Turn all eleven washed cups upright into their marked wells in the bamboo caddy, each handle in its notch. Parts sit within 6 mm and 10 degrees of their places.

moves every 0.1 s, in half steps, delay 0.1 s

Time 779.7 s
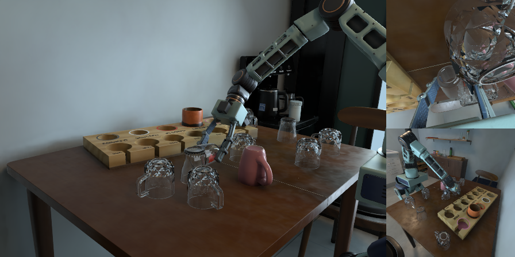C515 R517588495458574448577499436071e608479505

hold
R499502499506500497500
R499502496511500491500
R496500493521500481500
R494500492531500474500
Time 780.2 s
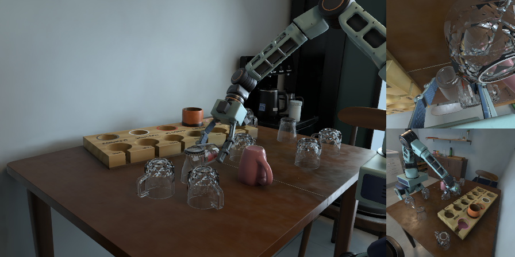C515 R517588494460577451577499436077e606477502

R491500489536500469500
R491500492538500467500
R490498493539500469500
R491498492541500467500
R491498489541500467500
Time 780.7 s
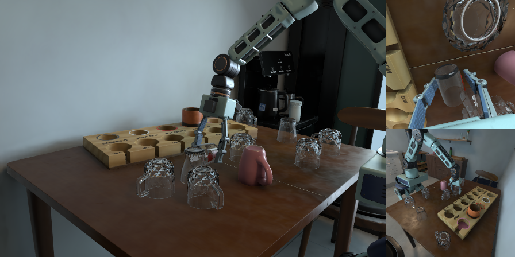C515 R515589492484597480577499436077e590466480

R490498490541500467500
R491498492539502466500
R493500490539502466500
R493500490541500467500e433544420
R493498490539498469500e436550426
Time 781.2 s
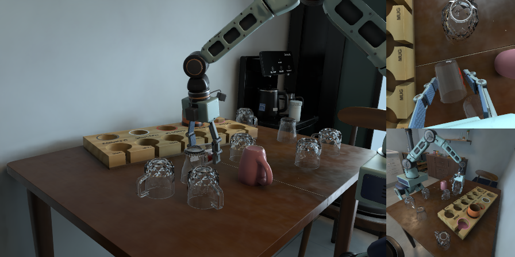C515 R513588490515598516576499435077e571469458

R491498492532500473500e447550442
R494498494527500479500
R497500497518500484500
R499500496510500493500
R500500500504500496500
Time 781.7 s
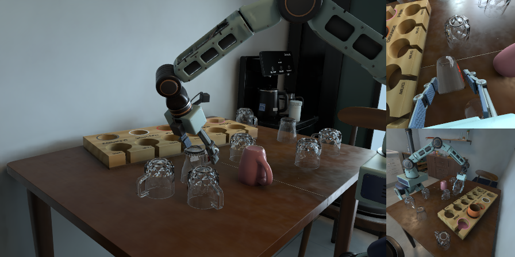C515 R511588488536584542576500436077e559481443

hold
hold
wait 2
R500500500500500500478
hold
hold
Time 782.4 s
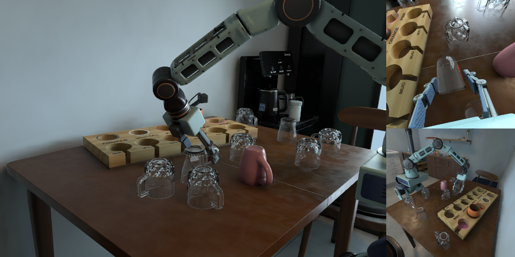C515 R511588488537582543576499436077e558483443

hold
hold
hold
R500498500497500503490
R500494500492500509500
